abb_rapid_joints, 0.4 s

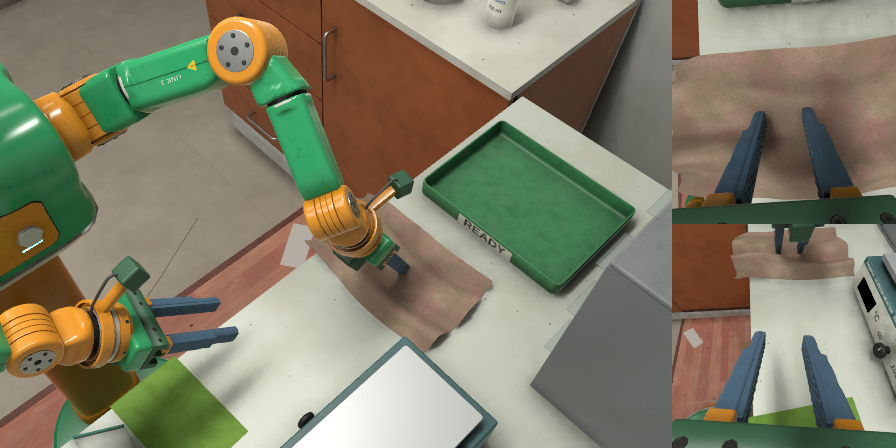R joints 125 6 -127 109 -62 2 2, 335 150 98, 13 77 -63, 99 -17 0, 36. L joints -48 137 15 91 -85 63 123, 382 411 16, 3 48 -88, 100 0 3, 36. Torso joints 784. Camera 698 4 802, -43 40 -81, 68 73 1
T_ROB_R: MoveAbsJ [125.3,6.5,-126.5,108.8,-61.7,2.4,2.2], vmax, fine, tool0;
T_ROB_R: g_MoveTo 36.4;
T_ROB_L: MoveAbsJ [-48.4,137.2,15.1,90.8,-84.8,62.5,123.1], vmax, fine, tool0;
T_ROB_L: g_MoveTo 35.7;
Set_torso [784.2];

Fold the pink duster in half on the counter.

T_ROB_R: MoveAbsJ [124.2,6.8,-125.6,107.9,-61.9,3.7,1.7], vmax, fine, tool0;
T_ROB_L: MoveAbsJ [-49.7,142.1,16.8,98.3,-84.1,63.1,132.8], vmax, fine, tool0;
T_ROB_L: g_MoveTo 36.0;
